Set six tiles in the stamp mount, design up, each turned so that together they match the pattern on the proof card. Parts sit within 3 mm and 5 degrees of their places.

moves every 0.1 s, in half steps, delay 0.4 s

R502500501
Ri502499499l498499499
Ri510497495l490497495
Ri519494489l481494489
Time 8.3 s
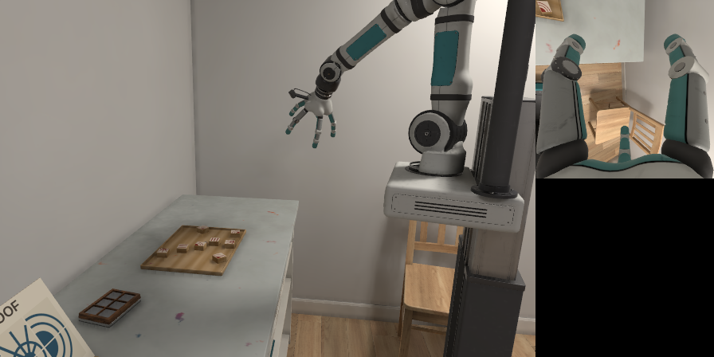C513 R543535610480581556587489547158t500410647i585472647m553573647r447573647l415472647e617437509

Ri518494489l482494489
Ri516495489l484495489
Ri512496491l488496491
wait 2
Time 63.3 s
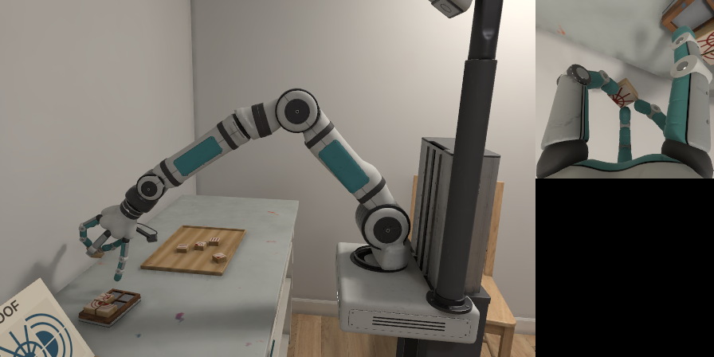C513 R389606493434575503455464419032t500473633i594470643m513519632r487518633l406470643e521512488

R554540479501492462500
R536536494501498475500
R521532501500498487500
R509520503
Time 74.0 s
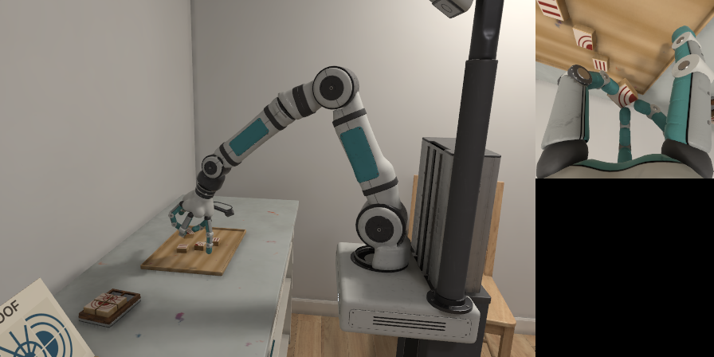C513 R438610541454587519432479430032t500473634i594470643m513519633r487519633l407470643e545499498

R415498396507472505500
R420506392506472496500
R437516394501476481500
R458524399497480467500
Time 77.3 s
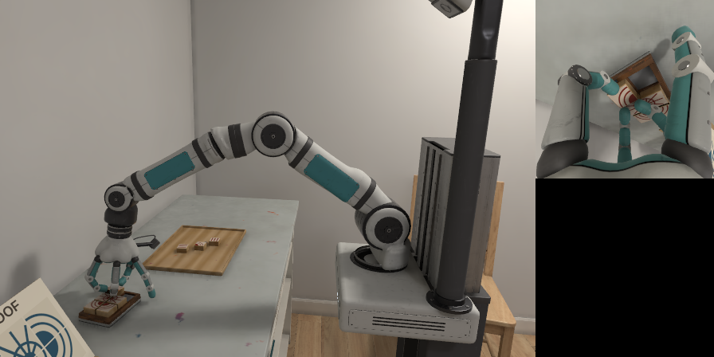C513 R405628483487599493472489405033t500474633i594470643m513520633r486519633l407470643e507526487

Rt500495500i506498496m504505500r496505500l493498496
Rt500497500i512496492m505506500l487496492
Ri514495490m503503500l485495490
R502494501t500501500i512496491l488496491
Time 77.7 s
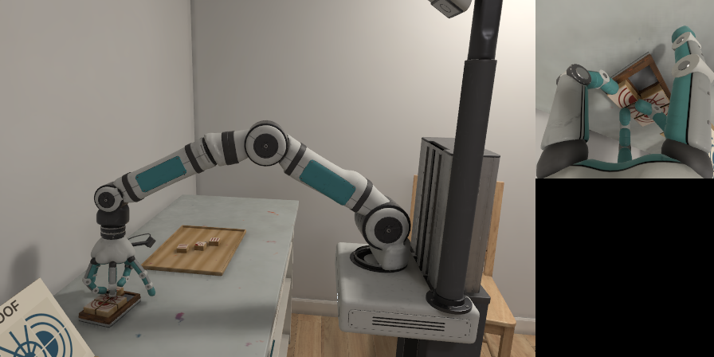C513 R404629483495600493471492405036t500472633i594470643m514520633r486520633l407470643e503531487

R500480500499500502500i508497494l492497494
R493462502500500506500i505498496l495498496
R476444508506500525500
R457432518509500546500i501500499l499500499
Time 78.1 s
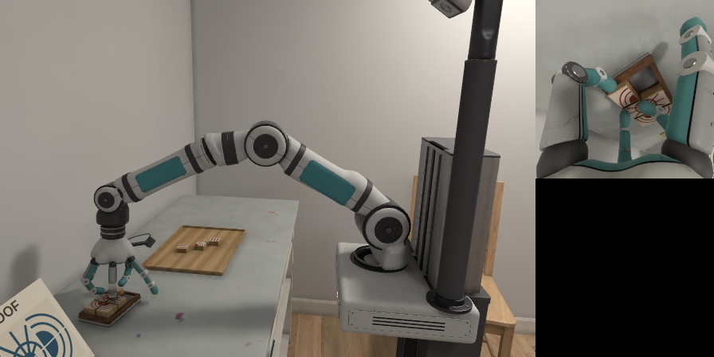C513 R404629483495600493471492405047t500468633i604466637m518526633r482525633l396467637e503531486

R455434535512498560500
R460444558515496565500
R478452583516496561500i502499498l498499498
R500458604517496551500i503499497
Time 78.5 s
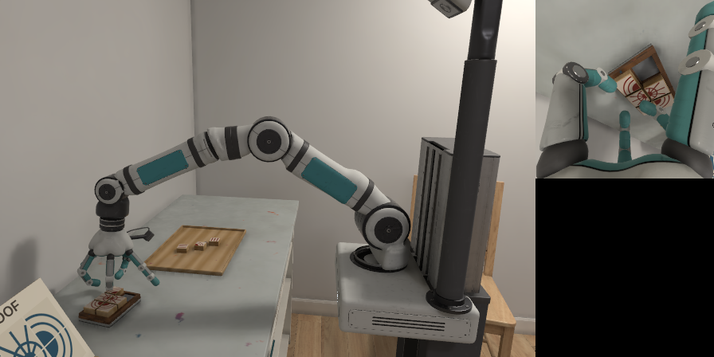C513 R401622484487599495472491405046t500469633i612463630m519525633r482525633l388463630e506527486

R523466617519498535500
R539476625520502520500i501500499
R550484625519502507500i501500499
R557490623518504498500
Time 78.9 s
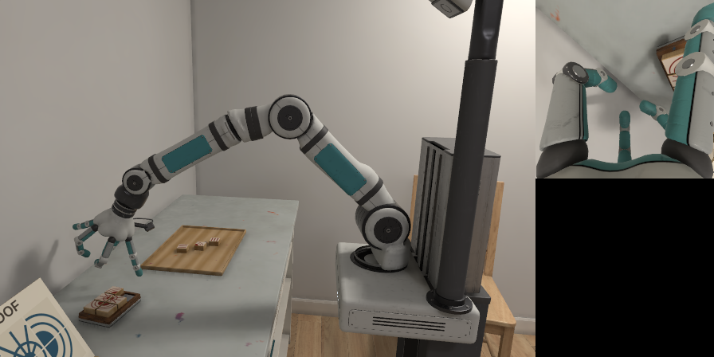C513 R391609496444583503479490403046t500469633i611464631m519525633r482525633l389464631e519514489

R562498623515506493500i502499498
R566506622513504488500
R574512617509504480500
R582518607505504470500i501500499
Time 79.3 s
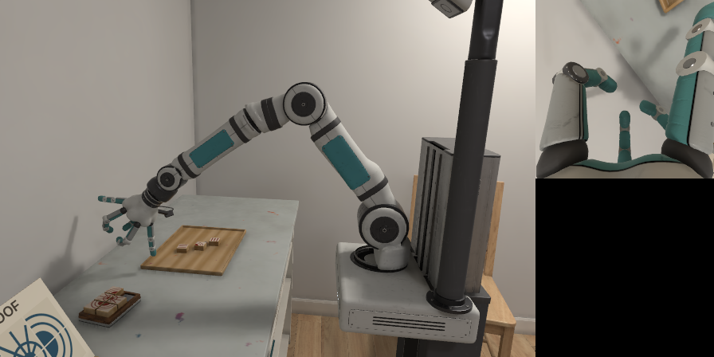C513 R398603522431571514480500402046t500469633i611464631m519525633r482525633l387463629e528507496

R588524592498504459500
R594532575489502449500
R597542550478500443500
R592546529473500441500i502499498
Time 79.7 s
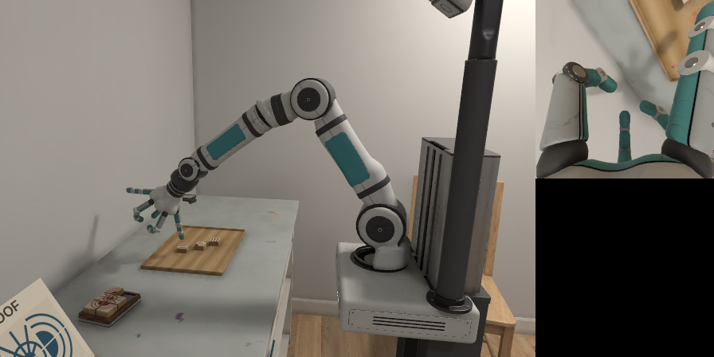C513 R413605549438575523478512403046t500469633i612463629m519525633r482525633l387463629e533505503

R575548510474502450500
R556548497480502463500
R535544492486502476500i501500499
R517534494492500486500
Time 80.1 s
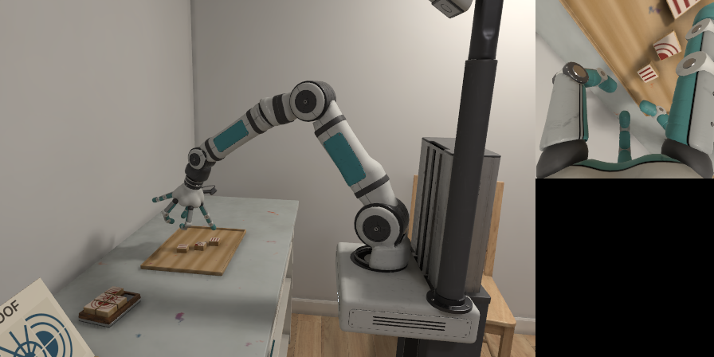C513 R434612565469594516482511402046t500469633i611464631m519525633r482525633l387463629e533508511

R508522496
R503508497
R501502498
Ri502499498
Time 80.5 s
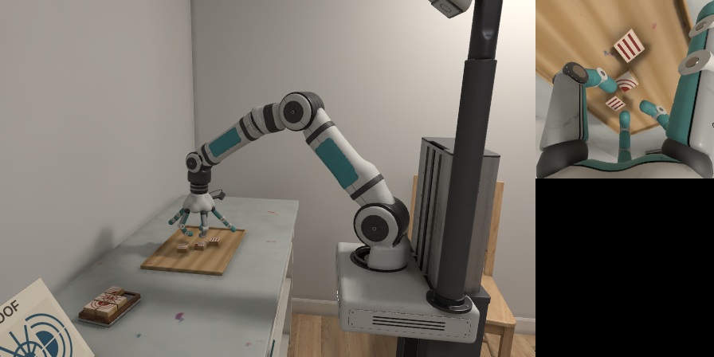C513 R447623566497600501483500401046t500469633i613463629m519525633r482525633l387463629e526515517

hold
hold
R502504501
R500512500501498498500
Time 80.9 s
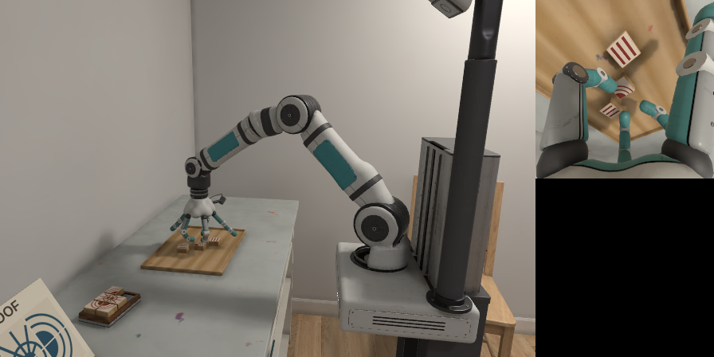C513 R448626565499600500483500401046t500469633i611464631m519525633r482525633l387463629e525516518

R500518500
R500518500500498500500
R502516501
R503514499m499498500r501498500
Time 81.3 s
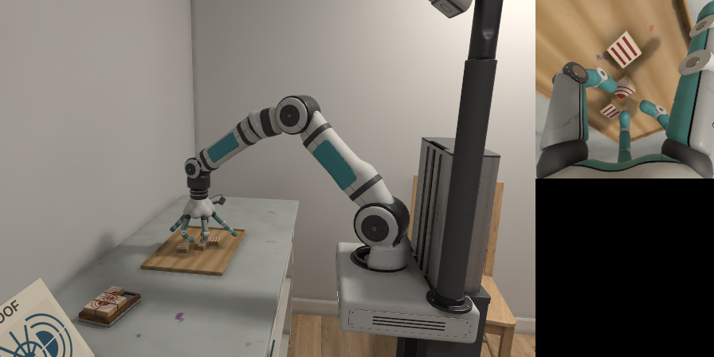C513 R448628565500600500483500401046t500469633i613463629m519525633r482525633l387463629e525517518

R503508499t500503499m497495499r503496499
R502504501r503496500
Rm497496500r503496500
Rm497496500r503496500
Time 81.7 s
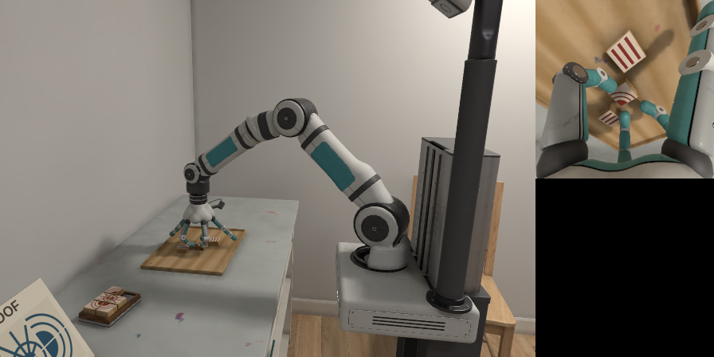C513 R447632566500600500485500401046t500469633i613463629m519525633r482525633l387463629e523519519

Rt500504500m497496500r503496500
Rt500505500m497496500r503496500
R501494498t500501500m498498500r501498500
R501492498t500502498i499500501m499498498r501498498l501500501
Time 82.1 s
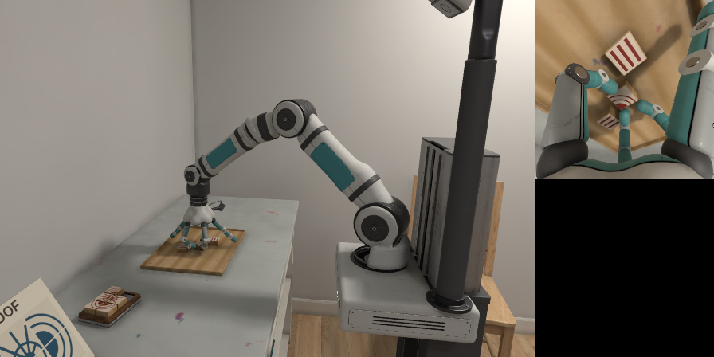C513 R447633566500600500485500401037t500472632i613463629m515521633r485521633l387463629e522519519

R503486499t500503497i496501504m498497497r502497497l504501504
R502480501i493502506l507502506
R502478501t500505498i493503506m498496498r502497498l507503506
R503482499i494502505r501496499l506502505
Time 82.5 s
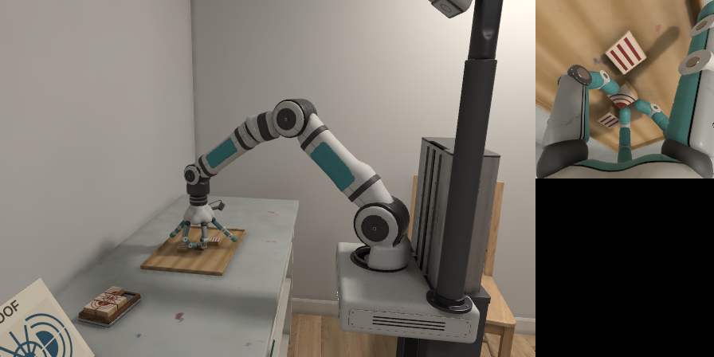C513 R447632565500600500485500401032t500473633i613463629m513519634r487519634l387463629e523519519

R503490499i494502505l506502505
Ri494502505m499496498l506502505
R500498500t500505497i496501503m500496498l504501503
Ri499500500r500496498l501500500
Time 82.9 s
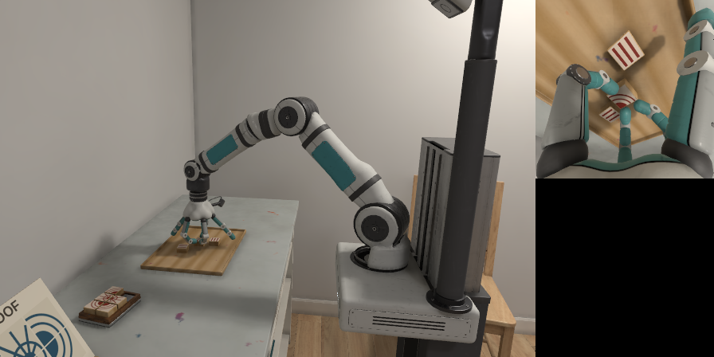C513 R447629566500600500485500401032t500473633i606465635m512518633r488519632l394465635e524518519

R502496501
R500482500501500503500
R493466502504500508500
R471450509513500522500
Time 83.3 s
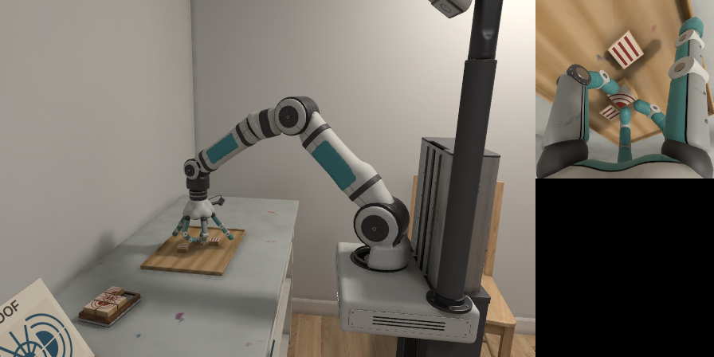C513 R447628566500600500485500401032t500473633i601467639m512518633r488518633l399467640e524517518

R449442511524502539500
R429446495528504553500
R420454475527504559500
R417462448520504556500m501496498r499496498
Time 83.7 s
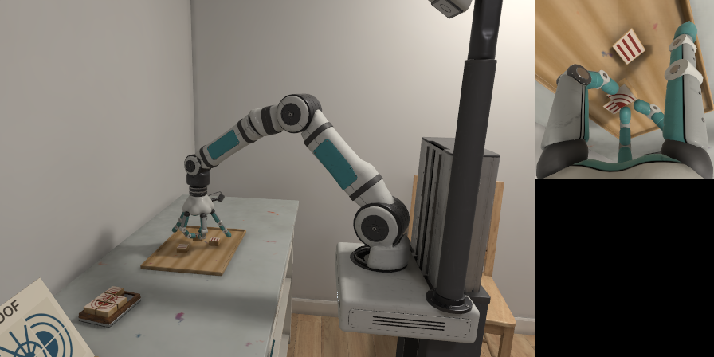C513 R445623566495600502485502401032t500473633i597468642m512518633r488518633l403468642e525516517

R419466425511504551500
R427474407502502541500
R437478394495500530500
R446484386489498519500
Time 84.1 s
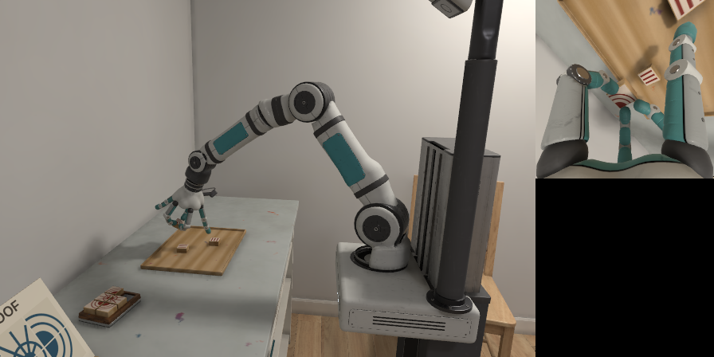C513 R428612564459588522479514403031t500473633i597468642m513518633r488518633l403468642e532508510

R452488382485496512500
R455494379485496507500
R457498378483496505500
R466504377482498498500
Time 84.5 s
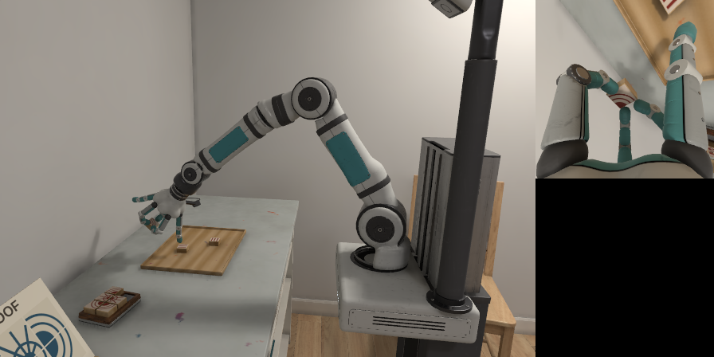C513 R412606543437574523474508404032t500472633i597468642m513518632r487518633l403468642e533505502

R475508378480498491500
R489512379480498478500t500506496m501496499r498496499
R508520386481500463500
R529528404484500451500
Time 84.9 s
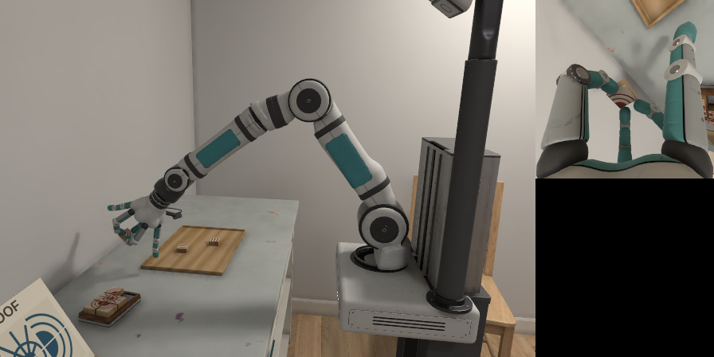C513 R402606516433573512476495403032t500472633i597468642m513518632r487518633l403468642e530506495

R545536425486500444500
R550538452489500449500
R548540475492498459500
R535536492495498473500
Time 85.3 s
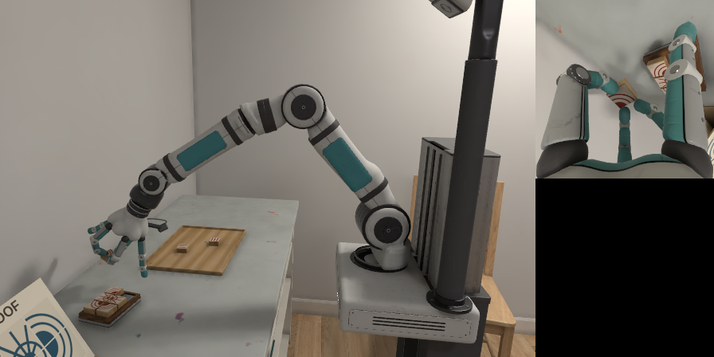C513 R401610490451587502474487404032t500473633i597468642m513518633r486518633l403468642e524509488

R519530501499498487500
R509518503
R505508504499500497500
R503502503
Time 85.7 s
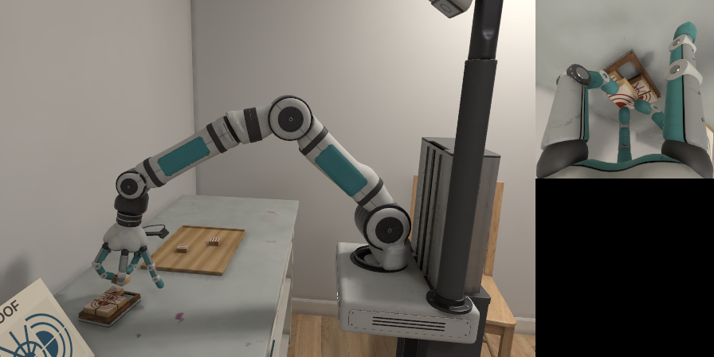C513 R412619479483598495470490405032t500473633i597468642m513518633r486518633l403468642e516516485

hold
hold
hold
Rr501496498
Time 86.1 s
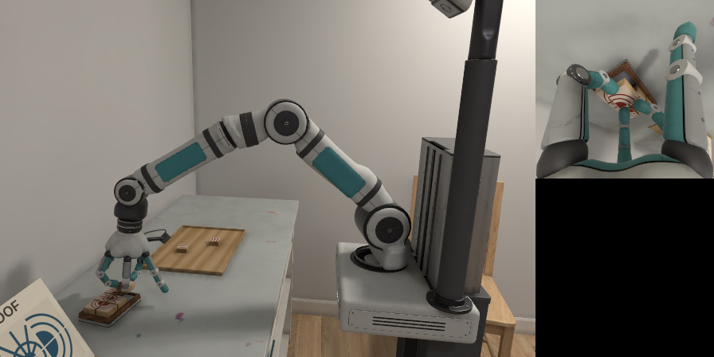C513 R413623480487599495470491405032t500473633i597468642m513518633r486518633l403468642e514518485

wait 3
R503504503497498501500
R503510503497496503500
R503512503497496503500
R502512501
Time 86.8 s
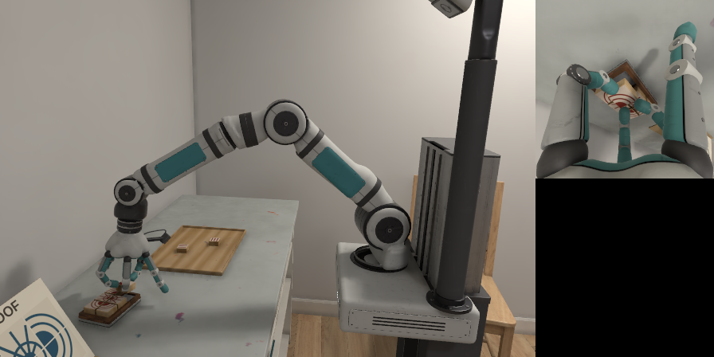C513 R413623480487599495470491405032t500473633i597468642m514518633r486518633l403468642e514518485

R502512501
R502508501
R502504501
R503502503
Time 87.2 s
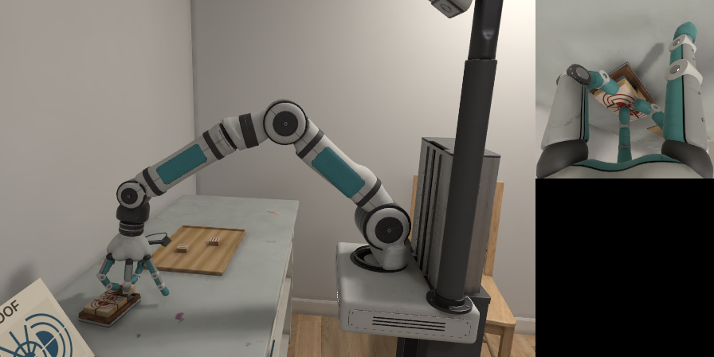C513 R413626480486599492473489404032t500473633i597468642m514518633r486518633l403468642e514518485

R505500504
R507500505t500504498i504499497m500498499r501496498l496499497
R505502504500500494500t500501499i501500499m500499499r500499499l499500499
R501504503500502487500t500499500i501500500m501500500r500500499l499500500
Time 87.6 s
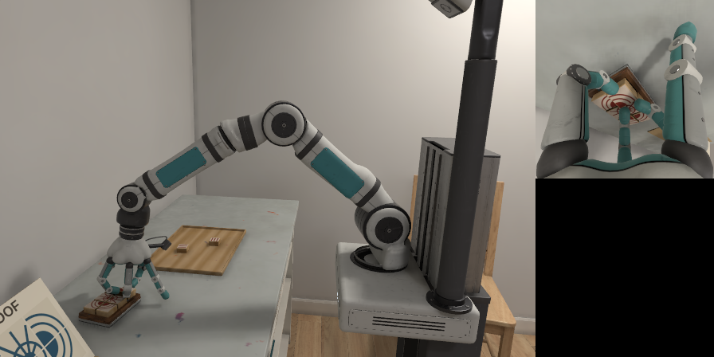C513 R413628480486599492473489404032t500473633i597468642m514518633r486519634l403468642e513519485

R499504502500502487500r500501500
R499502502500500487500t500498501m501500500r499501500
Rt500498501m501500500r499501500
Rt500496501i502499499m503502500r497503500l498499499
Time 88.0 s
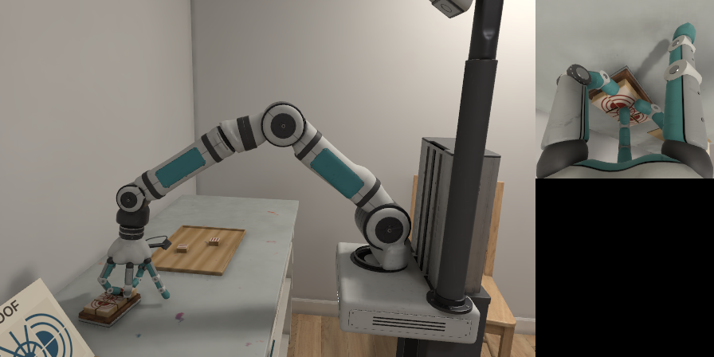C513 R414628480489599492472490405033t500473632i596469643m513519633r486519634l404469643e513520486

Rt500495501i506498496m505506499r496506500l494498496
Rt500497500i509497494m506507499l491497494
Rt500500499i505498496m503504499r498503499l491497493
Ri509497493m500501500l495498496
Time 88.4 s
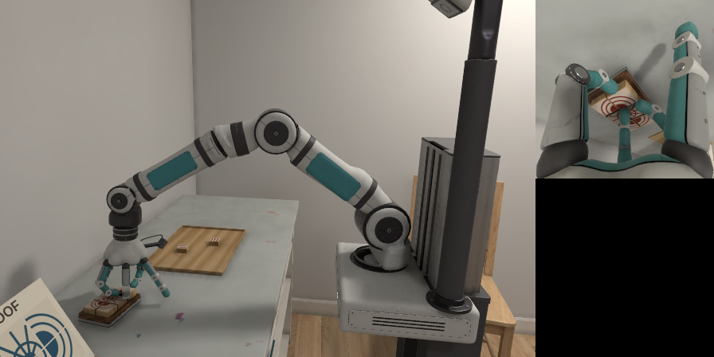C513 R413629480496600493471492405036t500471633i598468641m514520634r485520634l402468642e509524485

R502496501i508498493m499499500l496499496
R502482501i507498494l496499496
R502468501502500507500
R506458500508500520500l496499497
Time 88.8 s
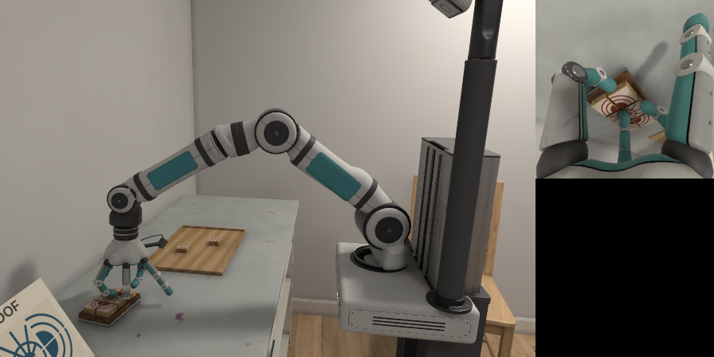C513 R414629480496600493471492405048t500468633i605466636m519526632r482525633l394465636e509524485

R515452501512502530500t500497503m502502503r498502503
R523446502508502537500t500493507m504505507r496505507
R527442501502500541500t500491510m504506509r496506509l496499497
R531436503499500544500t500490511m504507509r496506509l496499496
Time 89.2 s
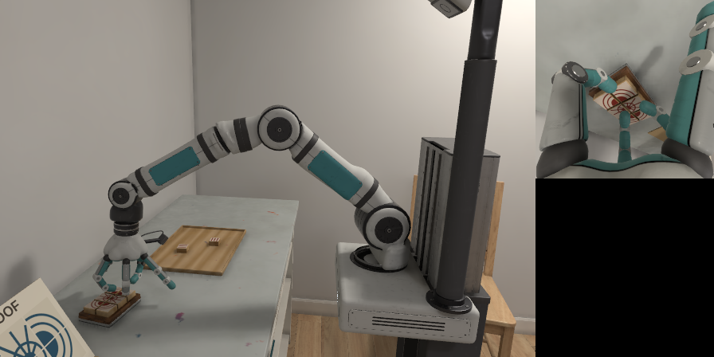C513 R413625480492599494471492405046t500469632i613463629m518525632r482525633l394465635e511522485

R535432502499500544500t500489508m506509508r494509508l496499496
R540428502499500542500t500489504m507510505r493510505
R542428503498500540500t500491500m506509502r493509502
R539436504498500533500t500495500
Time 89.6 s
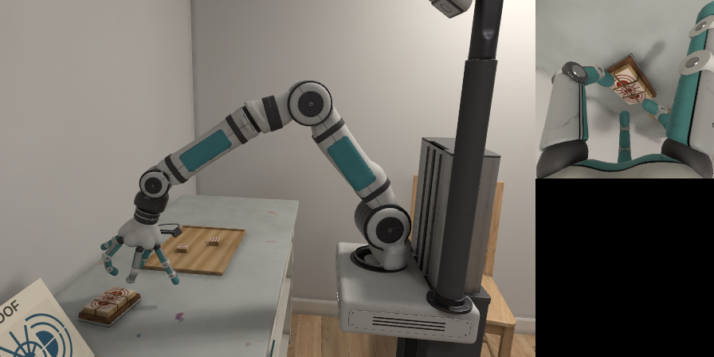C513 R417613480463593499473488404061t500461641i613463629m522531640r478531640l390465632e527507484

R535448504500500523500r498503500
R527462501500500513500t500499500m501501500
R521474501
R515486501
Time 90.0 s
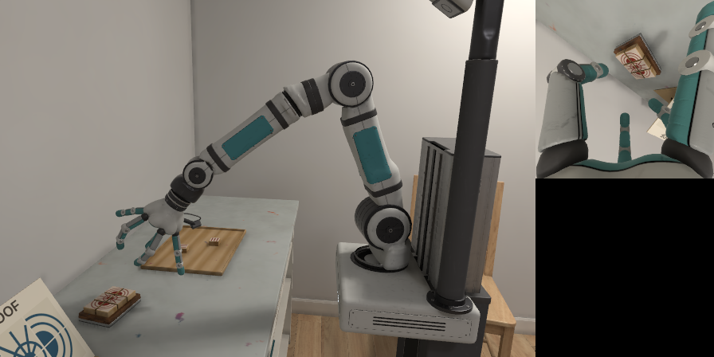C513 R425597481436577498479479404086t500449647i613463629m530541646r470541647l387464629e550496485

R508492503
hold
hold
hold
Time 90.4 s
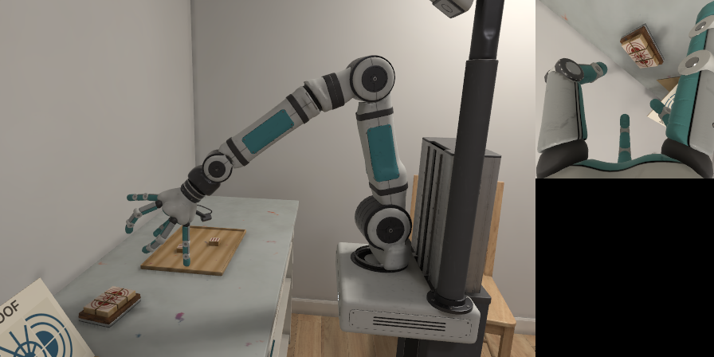C513 R430589481430571498480478405090t500447647i613463629m531543646r469543647l387464629e561493485

hold
hold
hold
hold
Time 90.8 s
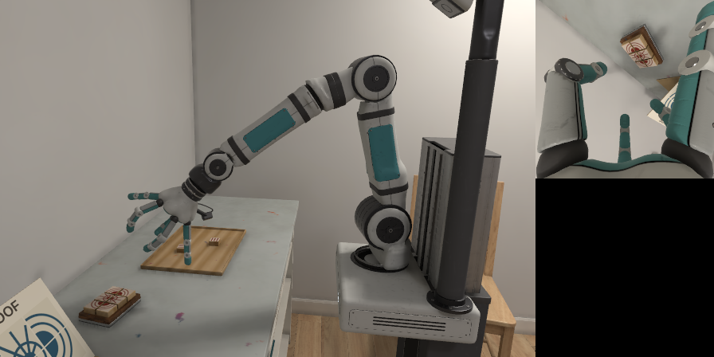C513 R430589481430571498480478405090t500447646i613463629m531543646r469543647l387464629e563493485

hold
hold
hold
hold
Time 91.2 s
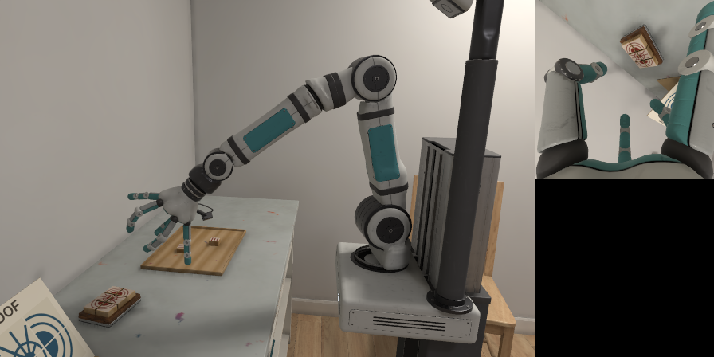C513 R430589481430571498480478405090t500447646i613463629m531543646r469543647l387464629e562493485

hold
hold
hold
hold
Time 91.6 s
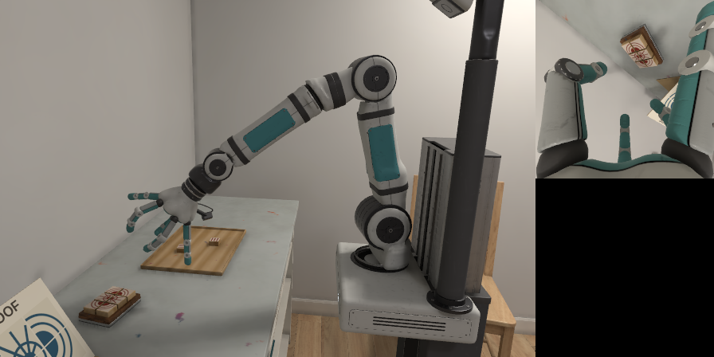C513 R430589481430571498480478405090t500447646i613463629m531543646r469543647l387464629e562493485

done
